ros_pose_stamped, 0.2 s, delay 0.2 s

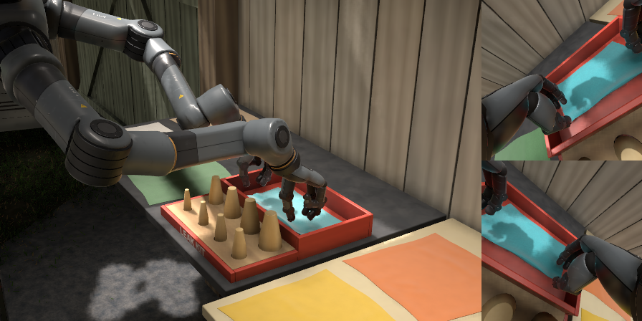R 601 -333 67, -5 -1 -100, 97 22 -5, 25, tips 17 26 123, 25 67 125, 6 68 125, -13 40 66. L 561 -144 64, -9 -1 -100, -97 -23 9, 25, tips 17 -26 123, 25 -68 124, 6 -68 125, -13 -41 66. Base. Camera 113 -1460 722, 27 87 -40, 95 -30 0
right_pose: {position: {x: 0.6010, y: -0.3328, z: 0.0666}, orientation: {x: -0.625, y: -0.780, z: 0.020, w: 0.013}}
right_gripper: {position: 0.0254}
right_thumb: {thumb_x: 0.0168, thumb_y: 0.0256, thumb_z: 0.1234}
right_index: {index_x: 0.0254, index_y: 0.0674, index_z: 0.1247}
right_middle: {middle_x: 0.0056, middle_y: 0.0677, middle_z: 0.1250}
right_ring: {ring_x: -0.0131, ring_y: 0.0402, ring_z: 0.0663}
left_pose: {position: {x: 0.5607, y: -0.1435, z: 0.0644}, orientation: {x: 0.785, y: -0.618, z: -0.032, w: 0.030}}
left_gripper: {position: 0.0252}
left_thumb: {thumb_x: 0.0171, thumb_y: -0.0262, thumb_z: 0.1231}
left_index: {index_x: 0.0254, index_y: -0.0679, index_z: 0.1244}
left_middle: {middle_x: 0.0056, middle_y: -0.0678, middle_z: 0.1248}
left_ring: {ring_x: -0.0131, ring_y: -0.0405, ring_z: 0.0663}
base: {forward: 0.0000, left: 0.0000, turn_left: 0.000}

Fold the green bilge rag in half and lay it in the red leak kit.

right_pose: {position: {x: 0.6120, y: -0.3300, z: 0.1069}, orientation: {x: -0.625, y: -0.780, z: 0.020, w: 0.014}}
right_gripper: {position: 0.0252}
right_thumb: {thumb_x: 0.0169, thumb_y: 0.0250, thumb_z: 0.1234}
right_index: {index_x: 0.0258, index_y: 0.0681, index_z: 0.1246}
right_middle: {middle_x: 0.0056, middle_y: 0.0676, middle_z: 0.1250}
right_ring: {ring_x: -0.0133, ring_y: 0.0404, ring_z: 0.0656}
left_pose: {position: {x: 0.5708, y: -0.1405, z: 0.1051}, orientation: {x: 0.785, y: -0.618, z: -0.032, w: 0.030}}
left_gripper: {position: 0.0254}
left_thumb: {thumb_x: 0.0172, thumb_y: -0.0261, thumb_z: 0.1231}
left_index: {index_x: 0.0253, index_y: -0.0676, index_z: 0.1248}
left_middle: {middle_x: 0.0056, middle_y: -0.0679, middle_z: 0.1248}
left_ring: {ring_x: -0.0133, ring_y: -0.0412, ring_z: 0.0666}
